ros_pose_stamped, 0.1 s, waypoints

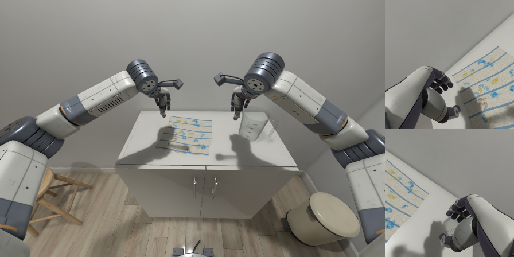R 575 -167 253, -1 0 -100, 99 -10 -1, 42, tips 16 20 124, 21 76 125, 4 77 125, -12 76 122, -28 78 109. L 635 122 219, -1 0 -100, -99 11 1, 42, tips 15 -20 124, 21 -76 126, 4 -78 125, -12 -76 122, -27 -79 109. Base. Head 0 43. Camera 133 0 580, 73 0 -68, 0 -100 0
right_pose: {position: {x: 0.5748, y: -0.1674, z: 0.2528}, orientation: {x: -0.742, y: -0.671, z: 0.003, w: 0.001}}
right_gripper: {position: 0.0417}
right_thumb: {thumb_x: 0.0156, thumb_y: 0.0197, thumb_z: 0.1240}
right_index: {index_x: 0.0209, index_y: 0.0758, index_z: 0.1250}
right_middle: {middle_x: 0.0040, middle_y: 0.0770, middle_z: 0.1249}
right_ring: {ring_x: -0.0124, ring_y: 0.0762, ring_z: 0.1218}
right_little: {little_x: -0.0276, little_y: 0.0780, little_z: 0.1092}
left_pose: {position: {x: 0.6351, y: 0.1221, z: 0.2191}, orientation: {x: 0.667, y: -0.745, z: -0.004, w: 0.001}}
left_gripper: {position: 0.0423}
left_thumb: {thumb_x: 0.0154, thumb_y: -0.0195, thumb_z: 0.1242}
left_index: {index_x: 0.0209, index_y: -0.0758, index_z: 0.1255}
left_middle: {middle_x: 0.0041, middle_y: -0.0778, middle_z: 0.1252}
left_ring: {ring_x: -0.0124, ring_y: -0.0757, ring_z: 0.1217}
left_little: {little_x: -0.0271, little_y: -0.0786, little_z: 0.1090}
base: {forward: 0.0000, left: 0.0000, turn_left: 0.000}
head: {pan: 0.001, tilt: 0.750}

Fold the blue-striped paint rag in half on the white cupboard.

right_pose: {position: {x: 0.6003, y: -0.1102, z: 0.2024}, orientation: {x: -0.736, y: -0.677, z: 0.001, w: 0.001}}
right_gripper: {position: 0.0307}
right_thumb: {thumb_x: 0.0143, thumb_y: 0.0186, thumb_z: 0.1243}
right_index: {index_x: 0.0209, index_y: 0.0740, index_z: 0.1254}
right_middle: {middle_x: 0.0041, middle_y: 0.0744, middle_z: 0.1252}
right_ring: {ring_x: -0.0125, ring_y: 0.0750, ring_z: 0.1218}
right_little: {little_x: -0.0278, little_y: 0.0772, little_z: 0.1087}
left_pose: {position: {x: 0.6476, y: 0.1302, z: 0.1822}, orientation: {x: 0.673, y: -0.740, z: -0.003, w: 0.001}}
left_gripper: {position: 0.0311}
left_thumb: {thumb_x: 0.0147, thumb_y: -0.0196, thumb_z: 0.1244}
left_index: {index_x: 0.0209, index_y: -0.0745, index_z: 0.1252}
left_middle: {middle_x: 0.0041, middle_y: -0.0744, middle_z: 0.1249}
left_ring: {ring_x: -0.0124, ring_y: -0.0745, ring_z: 0.1217}
left_little: {little_x: -0.0271, little_y: -0.0772, little_z: 0.1091}
base: {forward: -0.0004, left: 0.0000, turn_left: 0.000}
head: {pan: -0.012, tilt: 0.752}
